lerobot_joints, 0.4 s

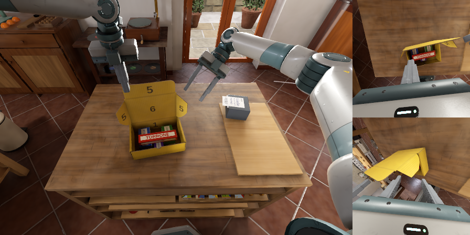R joints 83 36 -88 64 134 -90 43, 648 -168 235, -40 63 -67, -40 -78 -49, 72. L joints 119 23 -118 96 114 -72 62, 620 98 318, 3 0 -100, -2 -100 0, 0. Torso joints 766. Base. Head -9 49. Camera 134 -13 688, 65 -10 -75, -15 -99 0
{"right_j1.pos": 83.3, "right_j2.pos": 35.6, "right_j3.pos": -88.1, "right_j4.pos": 64.4, "right_j5.pos": 133.6, "right_j6.pos": -89.5, "right_j7.pos": 43.0, "right_grip.pos": 56, "left_j1.pos": 118.9, "left_j2.pos": 22.6, "left_j3.pos": -117.7, "left_j4.pos": 96.4, "left_j5.pos": 114.1, "left_j6.pos": -72.2, "left_j7.pos": 62.4, "left_grip.pos": 0, "t1.pos": 765.8, "forward.pos": 0.0, "left.pos": 0.0, "turn_left.pos": 0.0, "pan.pos": -8.6, "tilt.pos": 48.7}

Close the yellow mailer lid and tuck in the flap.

{"right_j1.pos": 74.9, "right_j2.pos": 34.2, "right_j3.pos": -83.7, "right_j4.pos": 52.3, "right_j5.pos": 145.2, "right_j6.pos": -92.9, "right_j7.pos": 41.7, "right_grip.pos": 56, "left_j1.pos": 120.3, "left_j2.pos": 18.9, "left_j3.pos": -118.0, "left_j4.pos": 94.8, "left_j5.pos": 111.3, "left_j6.pos": -69.9, "left_j7.pos": 68.5, "left_grip.pos": 0, "t1.pos": 765.8, "forward.pos": 0.0, "left.pos": 0.0, "turn_left.pos": 0.0, "pan.pos": -8.7, "tilt.pos": 48.7}
